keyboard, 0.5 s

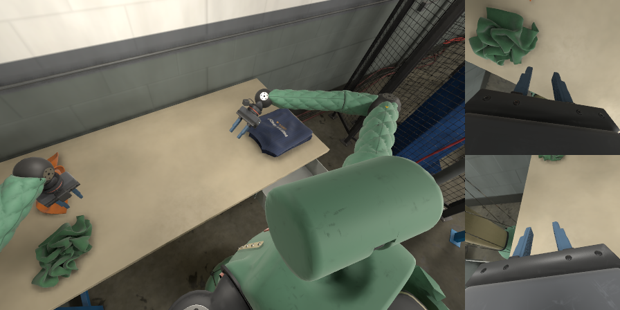R 85 771 660, -59 58 -57, -70 0 72, 40. L -521 791 306, 0 100 0, 61 0 79, 40. Base. Camera 1828, 7 82 57, 100 -9 0

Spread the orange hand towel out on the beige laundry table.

L> a47 f19 w12 e21 x3
